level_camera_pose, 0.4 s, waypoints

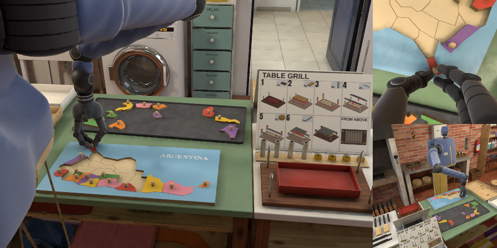R -381 831 1304, -1 100 -1, -100 -1 -6, 1, tips 0 -14 177, 15 13 179, -15 8 177. Base. Camera 1670, -1 50 86, 100 2 0
R405708576499600499400499494001t500500500i500500500m500500500 B500500500

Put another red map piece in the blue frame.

R405708576496600500400496494000t500503499i500494498m500501501
